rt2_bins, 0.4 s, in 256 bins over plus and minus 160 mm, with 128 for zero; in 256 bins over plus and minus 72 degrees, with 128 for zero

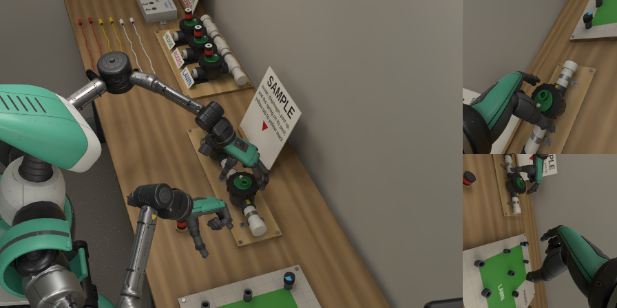R 469 -250 247, 32 -39 -87, 77 64 0, 56, tips 15 -2 124, 15 95 125, 6 43 74, -10 40 66, -21 39 59. L 626 40 101, -1 1 -100, -85 53 1, 96, tips 15 12 123, 24 -106 124, 6 -106 125, -10 -41 66, -22 -40 59. Base. Camera 230 -1069 1317, 22 69 -69, 96 -28 3

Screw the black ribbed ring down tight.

0 128 128 128 128 128 128 103 128 128 128 128 128 128 128 128 128 128 128 128 128 128 128 128 128 127 128 127 208 0 128 128 128 128 128 128 128 128 128 128 128 128 128 129 129 128 128 128
